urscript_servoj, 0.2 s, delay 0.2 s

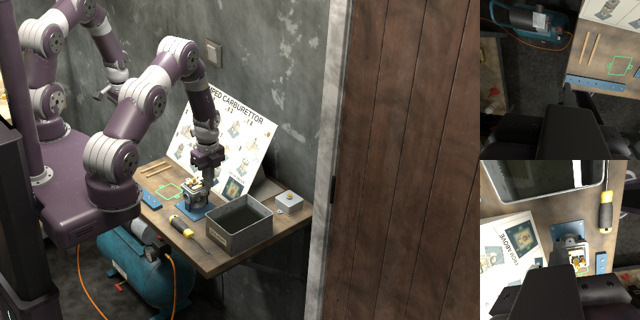R joints -21 56 2 101 0 20 112, 445 -39 113, 0 0 -100, -100 0 0, 0. L joints 26 15 48 90 0 26 -26, 380 343 179, 1 0 -100, -1 -100 0, 12. Torso joints 863. Base. Camera -500 -1341 1255, 53 64 -55, 77 -63 0
servoj([-0.3715, 0.9763, 0.0406, 1.7712, -0.0008, 0.3516, 1.9465]) # right
rq_move(255) # right
servoj([0.4491, 0.2610, 0.8434, 1.5738, 0.0040, 0.4521, -0.4606]) # left
rq_move(223) # left
set_torso([0.863])
set_base([0.000, 0.000, 0.0000])

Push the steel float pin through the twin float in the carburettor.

servoj([-0.3838, 0.9799, 0.0381, 1.7621, -0.0003, 0.3590, 1.9577]) # right
set_base([0.000, 0.000, 0.0001])
